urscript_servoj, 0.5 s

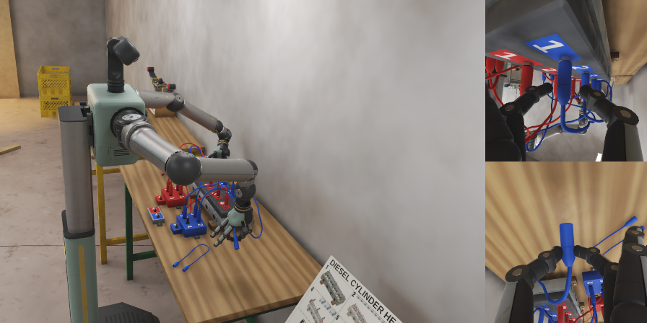R joints 96 82 -111 108 -70 5 -56, 421 -437 161, 3 18 -98, -99 15 0, 10, tips 0 -12 143, 23 85 143, 0 16 145, -23 88 140. L joints 84 24 -138 39 -11 88 -54, 601 196 155, -41 -73 -55, 86 -50 2, 36, tips 0 28 145, 23 -103 129, 0 -26 146, -23 -104 127. Torso joints 887. Base. Camera -190 -1623 1026, 42 82 -38, 90 -42 9
servoj([1.6842, 1.4347, -1.9351, 1.8823, -1.2220, 0.0871, -0.9774]) # right
rq_move(235) # right
set_thumb([0.000, -0.012, 0.143]) # right
set_index([0.023, 0.085, 0.143]) # right
set_middle([0.000, 0.016, 0.145]) # right
set_ring([-0.023, 0.088, 0.140]) # right
servoj([1.4592, 0.4201, -2.4127, 0.6879, -0.1984, 1.5357, -0.9511]) # left
rq_move(181) # left
set_thumb([0.000, 0.028, 0.145]) # left
set_index([0.023, -0.103, 0.129]) # left
set_middle([0.000, -0.026, 0.146]) # left
set_ring([-0.023, -0.104, 0.127]) # left
set_torso([0.887])
set_base([0.000, 0.000, 0.0000])

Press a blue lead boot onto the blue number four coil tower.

servoj([1.6395, 1.6093, -1.8886, 2.0662, -1.0004, 0.4422, -0.9658]) # right
rq_move(255) # right
set_thumb([0.000, 0.026, 0.115]) # right
set_index([0.023, 0.089, 0.141]) # right
set_middle([0.000, -0.036, 0.101]) # right
set_ring([-0.023, 0.089, 0.141]) # right
servoj([1.5382, 0.4483, -2.4393, 0.6903, -0.2168, 1.5872, -0.9222]) # left
rq_move(186) # left
set_thumb([0.000, 0.027, 0.145]) # left
set_ring([-0.023, -0.104, 0.128]) # left
set_torso([0.884])
set_base([0.000, 0.000, 0.0004])
